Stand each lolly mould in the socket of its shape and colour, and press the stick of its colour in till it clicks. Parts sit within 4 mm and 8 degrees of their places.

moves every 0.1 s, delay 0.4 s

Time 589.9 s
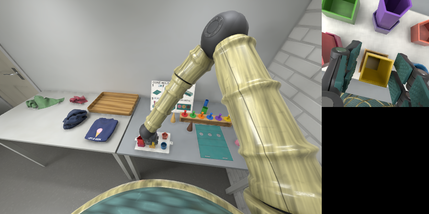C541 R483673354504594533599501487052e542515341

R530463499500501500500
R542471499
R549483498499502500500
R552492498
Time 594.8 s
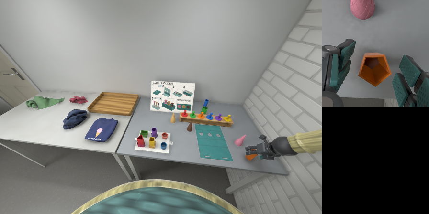C541 R653677333510595530595500468068e655509273

hold
hold
R499498501500500500494
R495490501
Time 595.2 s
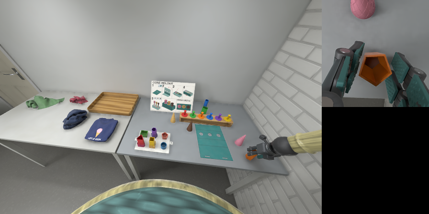C541 R653677333510595530595500468036e655509273

R489481503
R474478507500499500500
R459479511500497500500e478481513
R450485513500496499500e479486518
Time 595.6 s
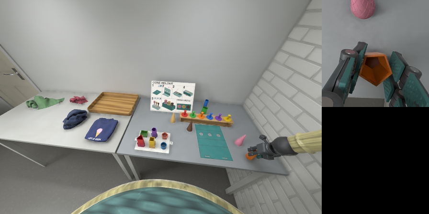C541 R652677333510595530595500468036e654509273

R447490514500495500500e482492520
R446494515500495501500e485497520
R446495515500495501500
R445497515500494500500
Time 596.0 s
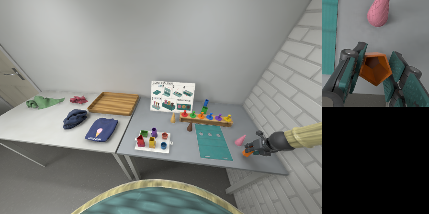C541 R642668336509595530595500470036e647501276

R445497515500494500500e483501526
R445497515500494501500e479501528
R445497515500493501500e476500529
R445496515501493501500e473500529
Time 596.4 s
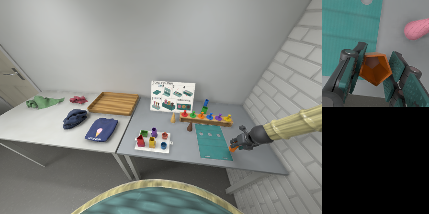C541 R622665341508595530597500476036e639499285

R446497515501493501500
R446497515500493501500
R446497515500493501500e463498528
R446497515500494500500e459497527
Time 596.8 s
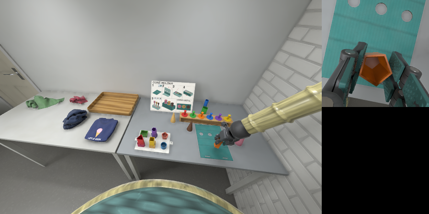C541 R595664349505595530599499486036e629499298

R445497515500494500500e458498525
R446497515500494501500e457498522
R446497515501494501500e455497520
R446496515501494501500
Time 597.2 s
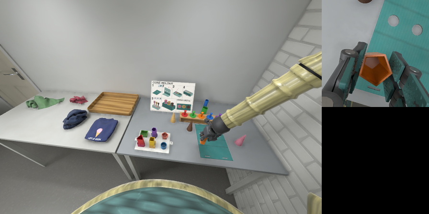C541 R571663355501595531600500496036e614499311

R445496514500494500500
R445497515500494500500e446497513
R446499515500494501500e446498511
R448500514500495501500
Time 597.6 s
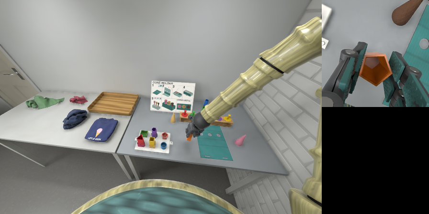C541 R548661362499595531600500505036e594497321

R452502513500496500500
R464505510
R477507506501498501500
R490505503
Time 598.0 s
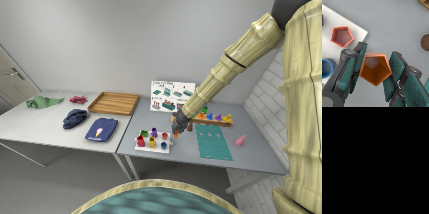C541 R524661368496595531599500514036e570496327

Re497501500
R501499500500500500500e494498498
R499499499e497499499
Re499500500
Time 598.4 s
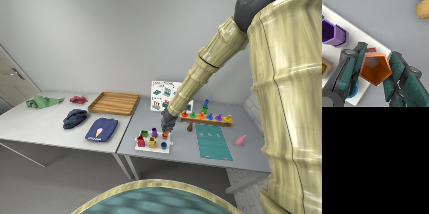C541 R508663372495595531598500518036e555498330

hold
hold
R500499500
R501499500
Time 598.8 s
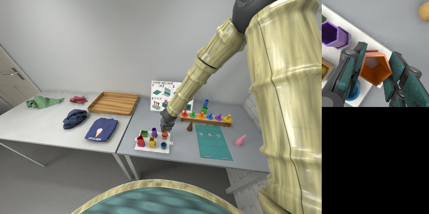C541 R507663373494595531598500518036e554498330

hold
hold
hold
hold
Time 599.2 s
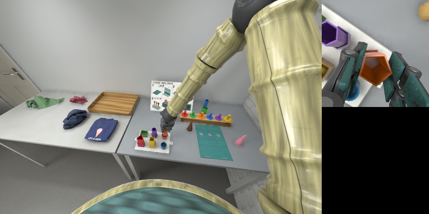C541 R507663373494595531598500518036e553498330

R499505500
R499511501
R499518501500500501500
R499521500
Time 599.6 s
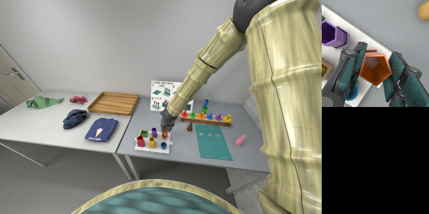C541 R508663373494595531598500518036e554498330

R500519500
R500514500
R500507500
hold
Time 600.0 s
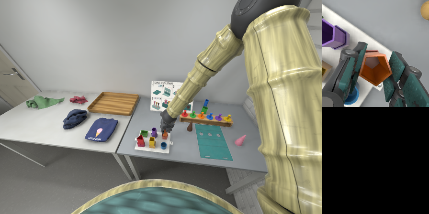C541 R507667373494595531598500518036e556503334

hold
hold
R500500500500500500520
hold
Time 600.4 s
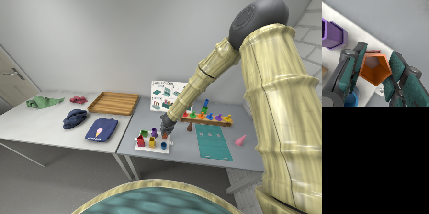C541 R507673373494595531598501518036e560510338

hold
hold
R499498500
R500490500
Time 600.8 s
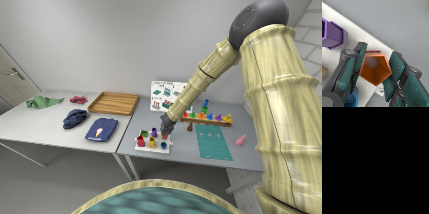C541 R507673373494595531598501518040e560510338

R501480500500500500520e489478486
R503468501500502499500
R507458504500504499500
R514455510500507500500
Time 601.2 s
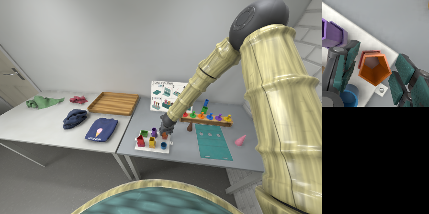C541 R507673373493595531598501518057e560510338

R523459515500508500500
R532468521501509500500e512478478
R537477525501509500500e536492491
R542487527500510500500e541501499
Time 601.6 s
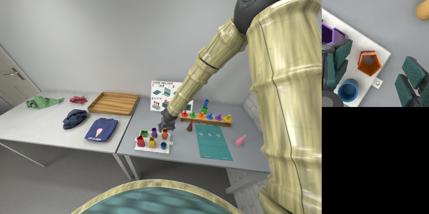C541 R508663373495595531599500516077e553496328

R544495528500511499500e536506503
R543501529501511499500e529510506
R542504529501511499500e525512508
R543505528501511499500e523513508
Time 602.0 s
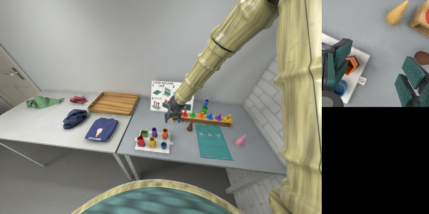C541 R520647381498594533600500504077e559485319

R543505528501511499500e521513508
R543505528501511500500e520514508
R542505528502511500500e521515507
R543506528502511499500
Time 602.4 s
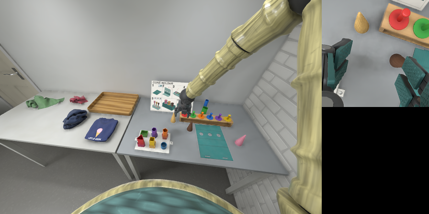C541 R541645395505594533599500486077e573490321

R544505529501511499500
R543505529501511499500e521519508
R542507528501510499500
R542509527501510500500
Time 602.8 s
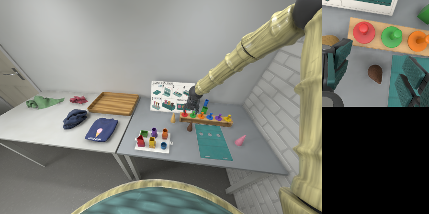C541 R559648407510594532595500470077e584496324

R541512527501509500500
R538516525501508499500e513526511
R532521521501506499500e510527512
R520521514501504499500e503521512
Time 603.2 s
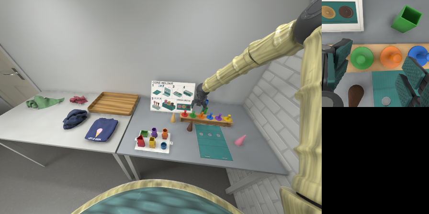C541 R578651420516594531589500455077e594505327

R509518507501503499500e497514510
R501510502e495507506
R498503499501500500500e497501501
R499498499
